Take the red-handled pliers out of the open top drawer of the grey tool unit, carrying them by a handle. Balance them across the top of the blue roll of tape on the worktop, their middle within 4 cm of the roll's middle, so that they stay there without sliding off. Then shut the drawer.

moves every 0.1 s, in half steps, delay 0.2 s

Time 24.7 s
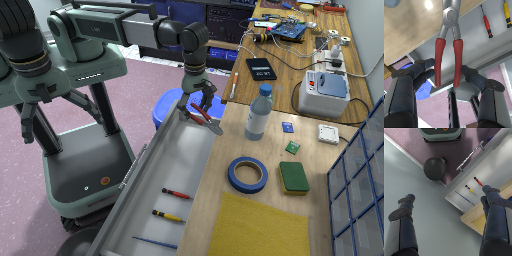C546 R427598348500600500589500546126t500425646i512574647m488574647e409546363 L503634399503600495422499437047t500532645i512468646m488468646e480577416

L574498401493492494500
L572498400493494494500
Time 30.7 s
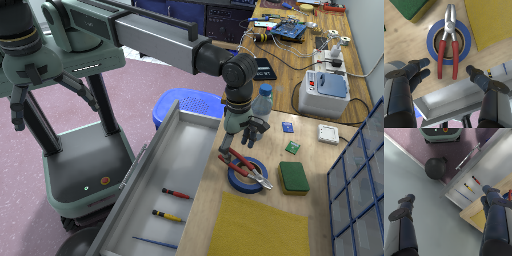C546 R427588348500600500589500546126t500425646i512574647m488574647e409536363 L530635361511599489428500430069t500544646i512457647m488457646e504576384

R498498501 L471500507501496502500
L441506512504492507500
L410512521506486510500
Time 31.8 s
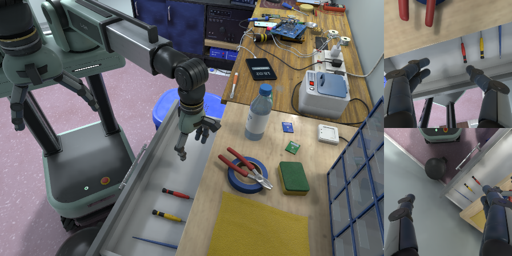C546 R427588348500600500589500546126t500425646i512574647m488574647e409536363 L495641369500600497443498418069t500544646i512457647m488457646e478581389

L371522532509480515500
L372522532509480513500
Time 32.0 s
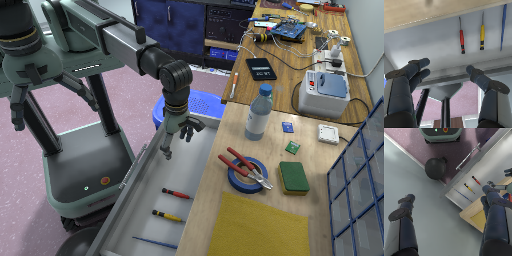C546 R427588348500600500589500546126t500425646i512574647m488574647e409536363 L484643372496600499448498415069t500544646i512457647m488457646e470582391

L373522530509482513500
L373524530509482515500
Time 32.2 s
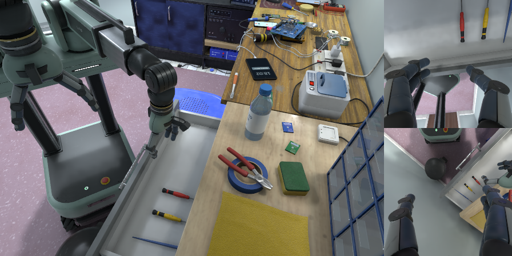C546 R427588348500600500589500546126t500425646i512574647m488574647e409536363 L473645375492600501453498412069t500544646i512457647m488457646e462584393

L375530529507480514500
L392546527505484505500
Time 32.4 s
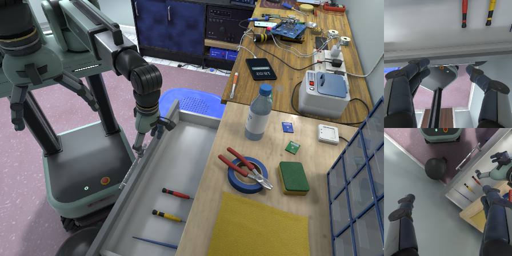C546 R427588348500600500589500546126t500425646i512574647m488574647e409536363 L462647377489599504458499409069t500544646i512457647m488457646e454586395

L410564523501488496500
L436584517498494485500
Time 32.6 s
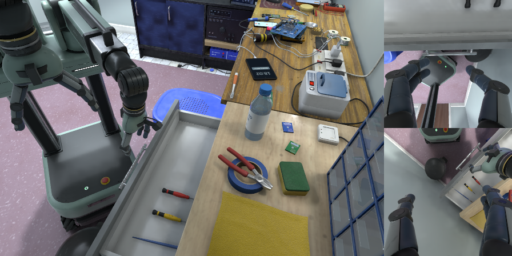C546 R427588348500600500589500546126t500425646i512574647m488574647e409536363 L451650380484599505464499407069t500544646i512457647m488457646e446588398

L455596514493496480500
L469594509491500477500
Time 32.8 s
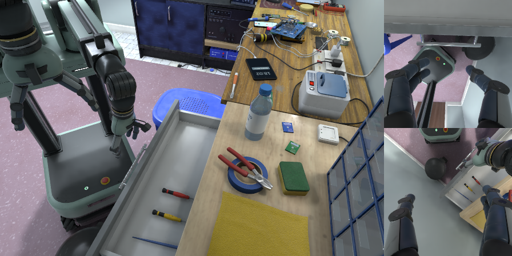C546 R427588348500600500589500546126t500425646i512574647m488574647e409536363 L442655382485599505468500405069t500544646i512457647m488457646e439592400

L480586507493500480500
L489576503495500486500
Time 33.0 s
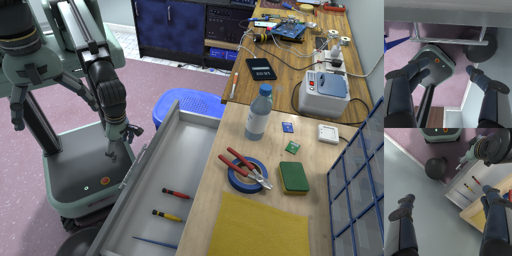C546 R427588348500600500589500546126t500425646i512574647m488574647e409536363 L438663383490599504469501405069t500544646i512457647m488457646e432598403

L500566500
L516548496499500498500
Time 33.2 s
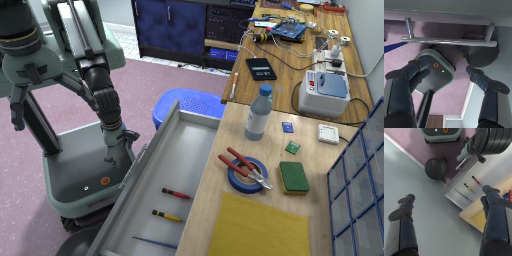C546 R427588348500600500589500546126t500425646i512574647m488574647e409536363 L436671384497600501469500405069t500544646i512457647m488457646e427604405

L532530489
L543512486499500498500
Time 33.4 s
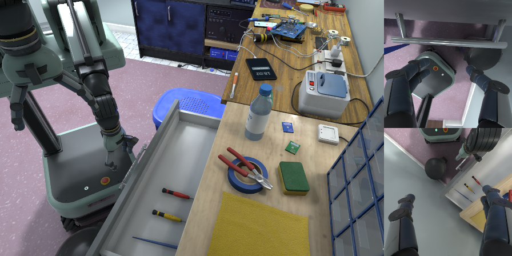C546 R427588348500600500589500546126t500425646i512574647m488574647e409536363 L436678384499600500469500405069t500544646i512457647m488457646e426609405

L549504483499500496500
L558502481497500489500
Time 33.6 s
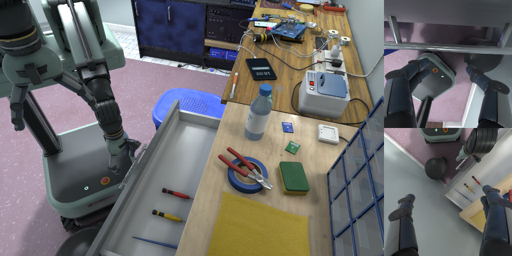C546 R427588348500600500589500546126t500425646i512574647m488574647e409536363 L438681384500600500469500405069t500544646i512457647m488457646e428612405

L574502475495500480500
L587504472492502475500
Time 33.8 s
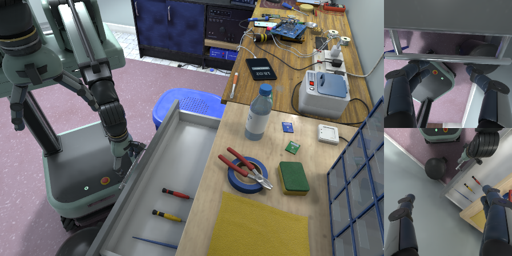C546 R427588348500600500589500546126t500425646i512574647m488574647e409536363 L441682382500600500469500405069t500544646i512457647m488457646e431612403

L594504470490502473500
L596504468491502471500
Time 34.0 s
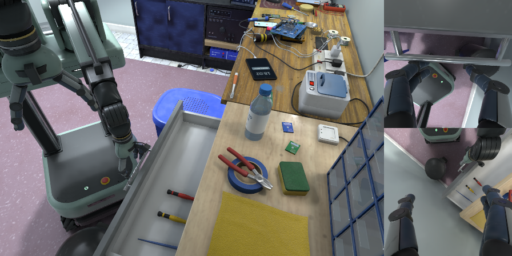C546 R427588348500600500589500546126t500425646i512574647m488574647e409536363 L447682380505600499470500405069t500544646i512457647m488457646e433613402

L596504468491502471500
L596504468491502471500
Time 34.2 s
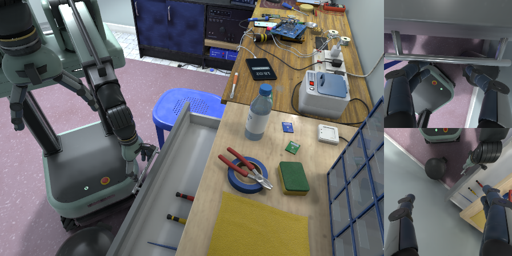C546 R427588348500600500589500546126t500425646i512574647m488574647e409536363 L455683378513599496470500405070t500544646i512457647m488457646e436614401

L598504469491502471500
L598506469491502471500
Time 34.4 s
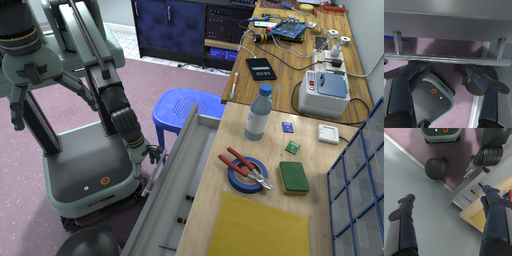C546 R427588348500600500589500546126t500425646i512574647m488574647e409536363 L463683375521598494470500405070t500544646i512457647m488457646e439615399

L598506469491502471500
L596506468491502471500
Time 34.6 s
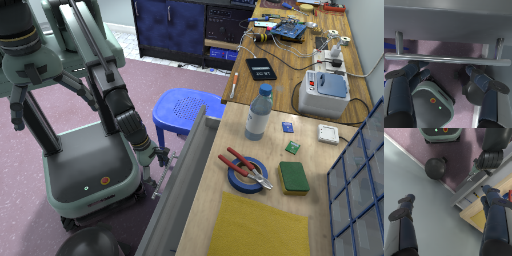C546 R427588348500600500589500546126t500425646i512574647m488574647e409536363 L472684372529595491470500405070t500544646i512457647m488457646e442617398

L594506470490502473500
L583504471492502475500
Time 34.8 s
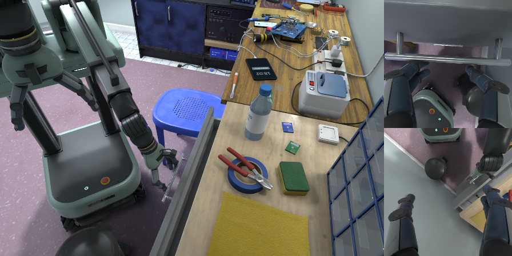C546 R427588348500600500589500546126t500425646i512574647m488574647e409536363 L480684370537592489470501405070t500544646i512457647m488457646e445619396

L572504477493502480500
L554502482494502484500
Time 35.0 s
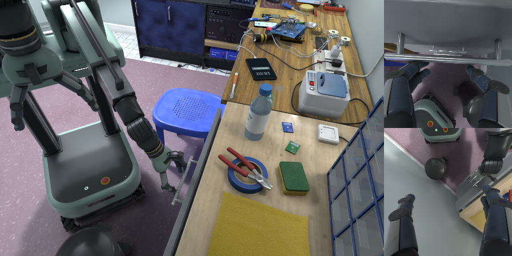C546 R427588348500600500589500546126t500425646i512574647m488574647e409536363 L488685367544589487470501405070t500544646i512457646m488457646e448621395

L536500488495502488500
L511498497
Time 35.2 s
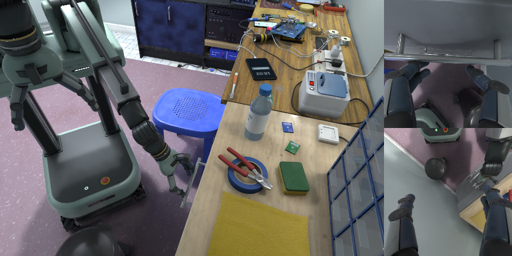C546 R427588348500600500589500546126t500425646i512574647m488574647e409536363 L495685365550585485470500405070t500544646i512457647m488457646e451624393

L486496505499502496500
L457492514
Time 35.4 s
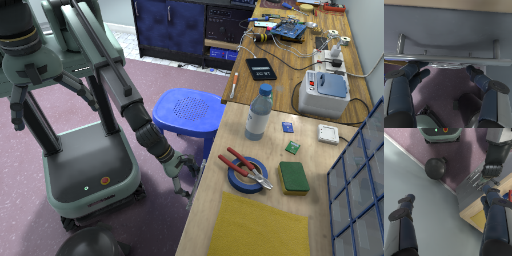C546 R427588348500600500589500546126t500425646i512574647m488574647e409536363 L499685364553583483470500405070t500544646i512457647m488457646e453625393

L437484520
L426474523
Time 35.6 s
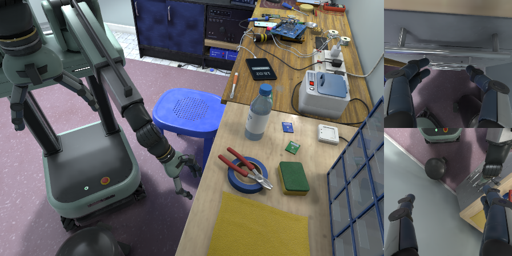C546 R427588348500600500589500546126t500425646i512574647m488574647e409536363 L499685364554582482469500405070t500544646i512457647m488457646e452625393

L424464524
L433460522
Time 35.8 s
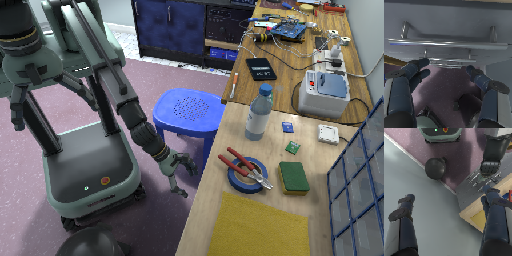C546 R427588348500600500589500546126t500425646i512574647m488574647e409536363 L494684365554582482469500405070t500544646i512457647m488457646e448624395

L446462518
L467474510
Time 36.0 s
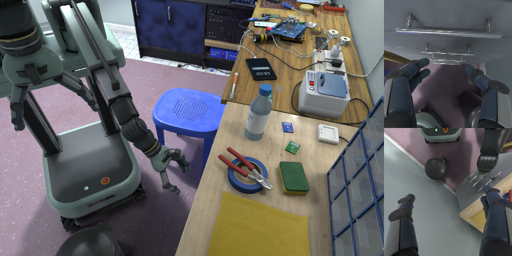C546 R427588348500600500589500546126t500425646i512574647m488574647e409536363 L487682367555582482469500405070t500544646i512457647m488457646e442622398

L484486504
hold
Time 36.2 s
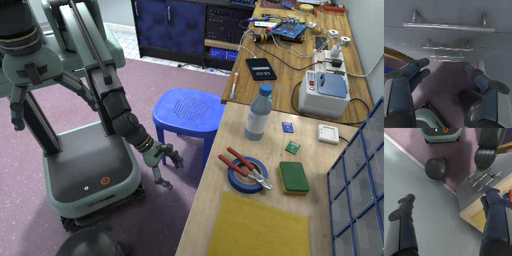C546 R427588348500600500589500546126t500425646i512574647m488574647e409536363 L483679369555582482469500405070t500544646i512457647m488457646e437619400

hold
hold
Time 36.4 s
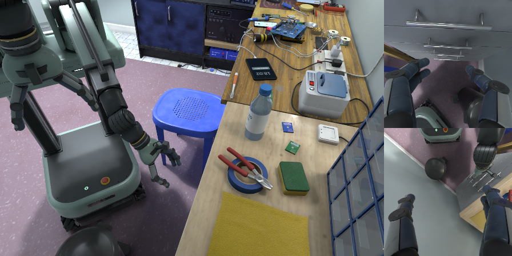C546 R427588348500600500589500546126t500425646i512574647m488574647e409536363 L480677370555582482469500405070t500544646i512457647m488457646e435617401

hold
hold
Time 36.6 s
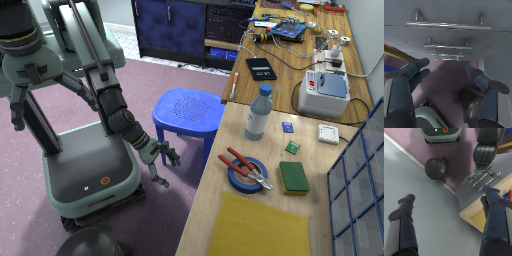C546 R427588348500600500589500546126t500425646i512574647m488574647e409536363 L480677370554582482469500405070t500544646i512457647m488457646e435617401

hold
hold
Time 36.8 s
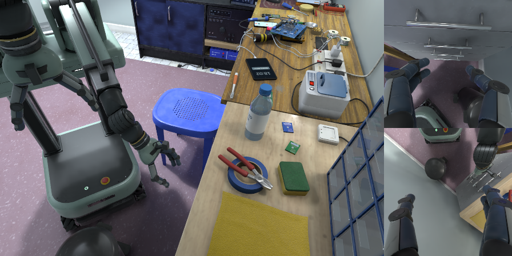C546 R427588348500600500589500546126t500425646i512574647m488574647e409536363 L480677370554582482469500405070t500544646i512457647m488457646e435617401

hold
hold
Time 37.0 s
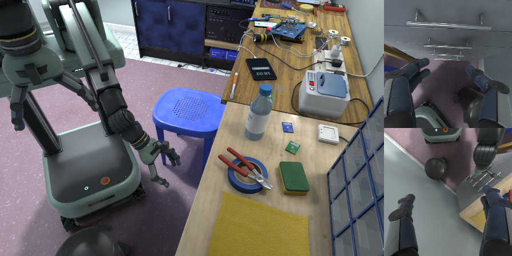C546 R427588348500600500589500546126t500425646i512574647m488574647e409536363 L480677370554582482469500405070t500544646i512457647m488457646e435617401

hold
hold
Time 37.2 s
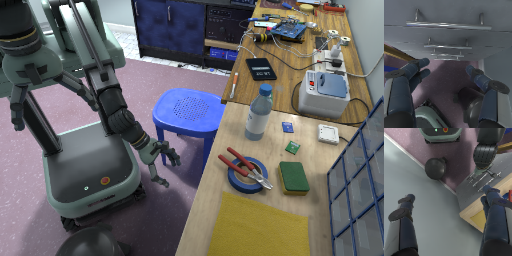C546 R427588348500600500589500546126t500425646i512574647m488574647e409536363 L480677370554582482469500405070t500544646i512457647m488457646e435617401

done
